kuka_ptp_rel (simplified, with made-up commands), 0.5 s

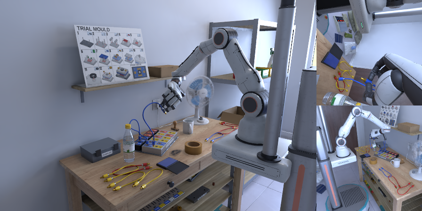R joints 11 29 99 -93 -118 19, 546 119 278, 27 73 -63, -92 39 6, 0, tips 25 54 154, 26 82 156, 9 64 89, -15 62 79, -32 60 72. Torso joints 555. Base. Camera -311 1085 641, 65 -71 -25, -74 -67 0

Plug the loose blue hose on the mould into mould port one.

PTP_REL {A1 0.01, A2 0.05, A3 -0.01, A4 -0.03, A5 0.03, A6 -0.05}
SET_thumb({thumb_x -0.6, thumb_y -9.7, thumb_z 7.6})
SET_index({index_x -1.9, index_y 8.9, index_z 7.4})
SET_middle({middle_x 0.0, middle_y 1.2, middle_z -3.7})
SET_ring({ring_x 0.5, ring_y 1.2, ring_z -2.7})
SET_little({little_x -0.6, little_y 1.1, little_z -2.0})
